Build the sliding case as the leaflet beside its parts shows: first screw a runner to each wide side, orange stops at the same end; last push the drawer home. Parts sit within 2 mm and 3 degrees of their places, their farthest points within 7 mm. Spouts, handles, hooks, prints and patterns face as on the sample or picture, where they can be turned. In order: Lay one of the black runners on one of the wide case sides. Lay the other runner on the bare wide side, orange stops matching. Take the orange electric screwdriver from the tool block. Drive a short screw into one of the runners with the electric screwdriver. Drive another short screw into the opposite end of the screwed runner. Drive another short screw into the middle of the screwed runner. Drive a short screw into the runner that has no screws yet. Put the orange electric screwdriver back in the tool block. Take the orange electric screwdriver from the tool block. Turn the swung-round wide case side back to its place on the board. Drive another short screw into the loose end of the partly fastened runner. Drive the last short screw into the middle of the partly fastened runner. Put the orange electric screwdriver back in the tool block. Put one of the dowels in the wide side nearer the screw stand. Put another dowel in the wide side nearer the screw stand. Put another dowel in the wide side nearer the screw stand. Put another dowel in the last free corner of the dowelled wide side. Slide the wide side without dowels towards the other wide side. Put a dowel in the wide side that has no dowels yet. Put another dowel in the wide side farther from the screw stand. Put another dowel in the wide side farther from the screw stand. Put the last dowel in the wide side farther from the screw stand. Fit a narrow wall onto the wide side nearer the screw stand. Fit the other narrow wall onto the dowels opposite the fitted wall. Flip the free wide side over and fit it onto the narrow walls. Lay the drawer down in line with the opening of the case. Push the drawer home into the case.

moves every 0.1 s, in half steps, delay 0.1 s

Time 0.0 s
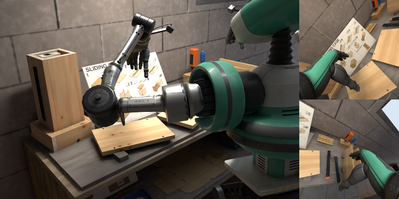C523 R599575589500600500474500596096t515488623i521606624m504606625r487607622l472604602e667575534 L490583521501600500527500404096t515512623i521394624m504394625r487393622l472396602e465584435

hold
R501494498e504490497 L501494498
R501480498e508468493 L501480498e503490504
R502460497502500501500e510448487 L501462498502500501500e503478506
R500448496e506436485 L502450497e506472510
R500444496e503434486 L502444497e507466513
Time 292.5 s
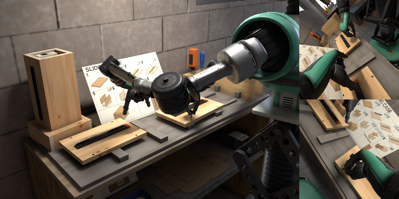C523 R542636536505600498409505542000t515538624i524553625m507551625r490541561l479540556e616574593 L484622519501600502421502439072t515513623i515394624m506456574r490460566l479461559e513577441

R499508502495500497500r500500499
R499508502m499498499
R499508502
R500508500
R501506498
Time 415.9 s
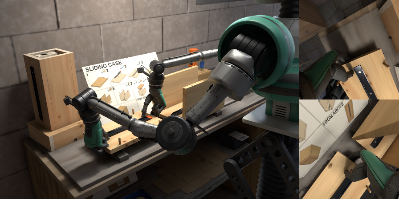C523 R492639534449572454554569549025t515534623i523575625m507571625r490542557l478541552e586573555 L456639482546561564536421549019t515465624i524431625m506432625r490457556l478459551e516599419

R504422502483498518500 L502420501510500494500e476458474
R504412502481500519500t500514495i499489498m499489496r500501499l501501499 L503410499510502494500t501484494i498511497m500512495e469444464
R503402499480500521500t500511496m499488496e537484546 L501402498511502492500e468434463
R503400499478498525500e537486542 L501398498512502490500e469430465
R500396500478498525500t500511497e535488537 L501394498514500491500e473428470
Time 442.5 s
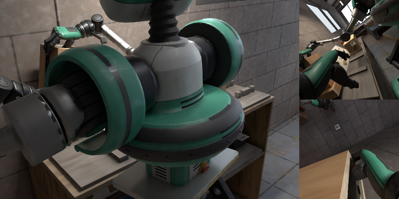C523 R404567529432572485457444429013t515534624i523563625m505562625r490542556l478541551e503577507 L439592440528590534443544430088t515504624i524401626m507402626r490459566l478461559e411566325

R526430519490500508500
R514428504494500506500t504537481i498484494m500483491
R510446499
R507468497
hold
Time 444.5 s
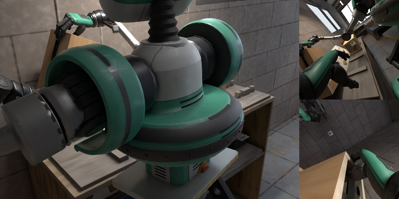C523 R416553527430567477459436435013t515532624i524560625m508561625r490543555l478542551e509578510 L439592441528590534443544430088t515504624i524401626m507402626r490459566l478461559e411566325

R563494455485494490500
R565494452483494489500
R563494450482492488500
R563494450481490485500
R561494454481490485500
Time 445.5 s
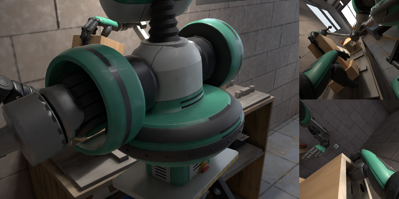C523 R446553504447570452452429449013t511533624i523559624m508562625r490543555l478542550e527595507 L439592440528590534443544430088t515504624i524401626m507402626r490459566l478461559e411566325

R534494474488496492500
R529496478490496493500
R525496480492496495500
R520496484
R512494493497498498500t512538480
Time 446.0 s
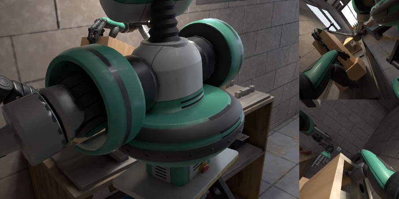C523 R454553497453569445450428453013t512533624i523560625m505562625r490543555l478542550e532599505 L439592440528590534443544430088t515504624i524401626m507402626r490459566l478461559e411566325

R506494499
hold
hold
hold
R503494499497500501500
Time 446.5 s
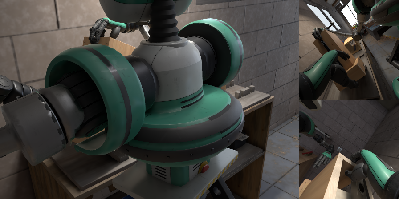C523 R454553497454569444450428453013t513533624i523561625m505562625r490543555l478542550e533599505 L439592440528590534443544430088t515504624i524401626m507402626r490459566l478461559e411566325

R502496501
hold
hold
Rt510538480i498484494m500482491
hold
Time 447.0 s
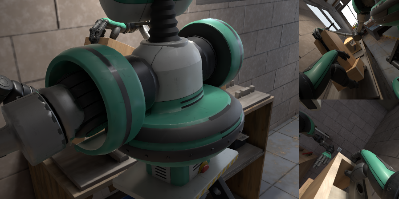C523 R454554497454569444450427453013t514533624i523561625m505561625r490543555l478542550e533599505 L439592440528590534443544430088t515504624i524401626m507402626r490459566l478461559e411566325

hold
B498494496
B494483490
R508494503497502501500 B489472484
B487465480
R518494509 B486462478
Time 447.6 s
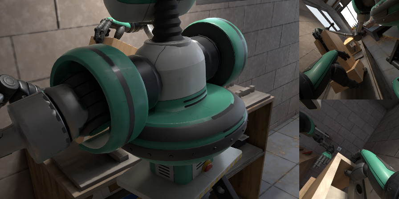C523 R458554499453569445448428454013t515533624i524561625m506561625r490543555l478542550e541599507 L442593443529590534442544432088t515504624i524401626m507402626r490459566l478461559e414566331

B487465479
B489473484
B494484490
hold
hold
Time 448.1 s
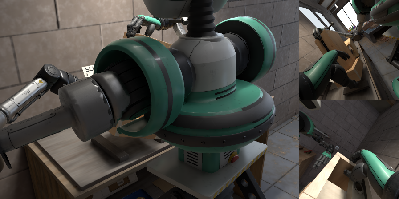C523 R484554513448568448445427458014t518533624i524562626m506560625r490543555l478542550e563599514 L464592458530590531437543435088t515504624i524401626m507402626r490459566l478461559e425566346

hold
hold
Rt504538480i497483493m499485492
hold
hold
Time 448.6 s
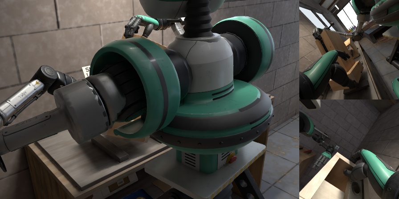C523 R483554512449569449445428458013t518533624i524562626m506560625r490543555l478542550e562599513 L462592457531590531437544436088t515504624i524401626m507402626r490459566l478461559e424566346

hold
hold
R502502501499496502500
R506510506501490503500
R510518507501486503500
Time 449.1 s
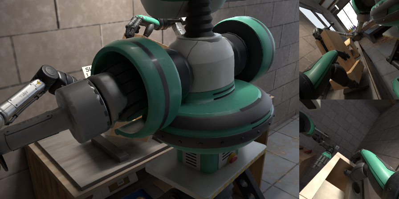C523 R483554513449569448445428458013t517533624i523562626m505560625r490543555l478542550e562599513 L463592457531590531437544436088t515504624i524401626m507402626r490459566l478461559e424566346

R507520508503484504500t504537480
R506524506504486502500
R504524505502490501500
R504522502
R503516499
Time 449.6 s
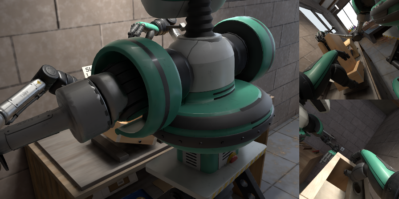C523 R485561514454569444452428450013t517533624i523562626m505560625r490543555l478542550e561600513 L463592458531590531437544436088t515504624i524401626m507402626r490459566l478461559e424566346

Rt503537481
hold
hold
R499500502
R501502503t502535481i498481492 L499502502
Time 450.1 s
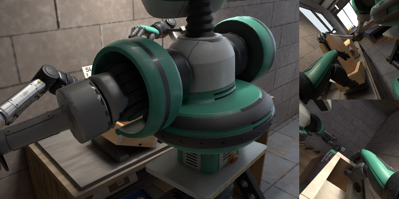C523 R485563514454569444452428450013t517534623i523563626m505561625r490543555l478542550e562601512 L463592457531590531437544436088t515504624i524401626m507402626r490459566l478461559e424566346

R511504508497500505500 L497508514506500494500
R524508515494500508500 L493518530511502488500
R532510521493500510500 L488528548518504483500
R534510525493500510500t501534483m500482491 L484536560522504480500
R533510527492500511500 L483540566524502476500
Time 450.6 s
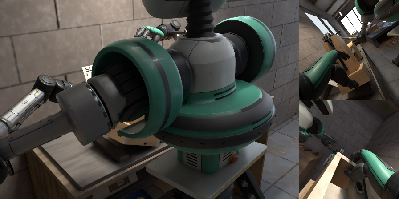C523 R491564517451565442456424452013t517535623i525563626m505562625r490543555l478542550e564603510 L462596465539583539441555442088t515504624i524401626m507402626r490459566l478461559e424572350

R532512526492500511500 L484542569525502475500
R531514523493500510500m498480489 L483542566525504475500
R533514522493498510500 L485538562523504478500
R533516522493498510500 L488532553521502482500
R533516522493498510500 L493526544517502484500
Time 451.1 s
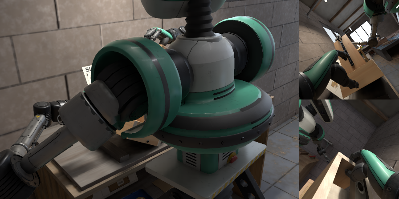C523 R499565524445556438464417458013t515536623i525563625m504563625r490543555l478542550e567605508 L458606482557563553454578457088t515504624i524401626m507402626r490459566l478461559e428591365

R532518521493498510500 L493522535513500489500
R530518520493500510500 L493516526509500491500
R525518518493500510500 L495508513
R519516512494498506500 L500502504503500499500
R512512504496498503500t504532484i495479491 L500498500
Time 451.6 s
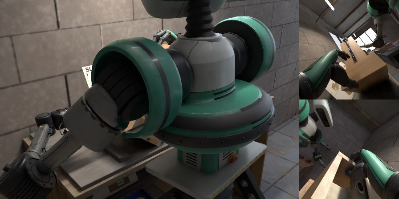C523 R506568530440547435471412464013t514536622i525564626m503563625r490543555l478542550e569606507 L457611489562553557460585465088t515504624i524401626m507402626r490459566l478461559e433600374

hold
hold
hold
hold
Rt505531485i499478491m502479489
hold
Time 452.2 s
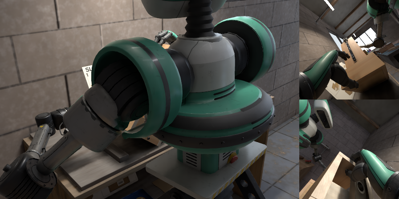C523 R507568531440546435471411464012t513536622i522564625m502563625r490543555l478542550e569606507 L457611489562553558460585465088t515504624i524401626m507402626r490459566l478461559e433600374

hold
Rm506479488 L498498499
hold
hold
Rt502531485m495480490
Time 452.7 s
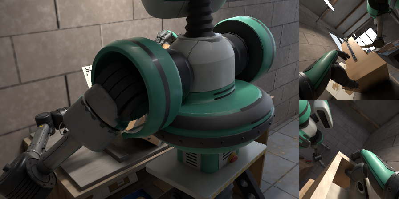C523 R507568531440546434471411464012t515536622i525564625m511563625r490543555l478542550e569606507 L456610489562553558460585465088t515504624i524401626m507402626r490459566l478461559e433600374

L507502499500498500500
L521508500503492499500
Rt505530486m497478489 L531516501504488497500
L534522504504488497500
L533524511
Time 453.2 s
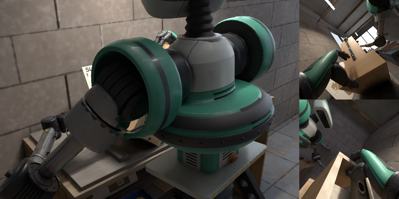C523 R507568531440546434471411465012t513536622i524564625m507564626r490543555l478542550e569606507 L461613490559551562463586464088t515504624i524401626m507402626r490459566l478461559e435602372

L529524518
L522524518500498500500
L518520517
L512514511
L506506506
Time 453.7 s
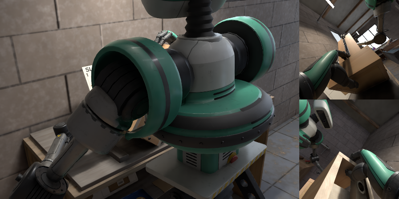C523 R507568531440546434471411465012t514536622i524564625m507563626r490543555l478542550e569606507 L467619494558551564464586464088t515504624i524401626m507402626r490459566l478461559e439606374

Rt506530486m498478488
hold
hold
Lt500495500i500504500m500504500
hold
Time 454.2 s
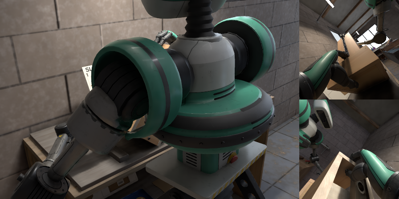C523 R507568531440546434471411464012t514536622i524564625m506563625r490543555l478542550e569606507 L467620495558551564464586464088t515504624i524401626m507402626r490459566l478461559e439606375

Lt500495500i500504500m500504500
Lt499495500i500504500m500505500
Lt499495500
Rt507530486i496478491m499478487 Lt500495500i500504500m500505500
Lt500496500i500504500m500505500
